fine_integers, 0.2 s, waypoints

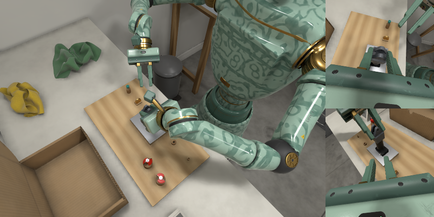R 519 -91 136, 38 73 -57, 89 -46 0, 22. L 572 8 130, 6 -73 -68, -100 -8 0, 33. Base. Camera 729 306 697, -31 -42 -85, -83 56 2
51865,-9146,13611,-20642,-12621,-10877,2202,57228,788,13047,18091,-16716,7973,3339,0,0,0

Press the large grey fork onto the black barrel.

51889,-9125,13550,-20593,-12666,-10845,2202,57283,783,13285,18132,-16735,7951,2337,3,11,0
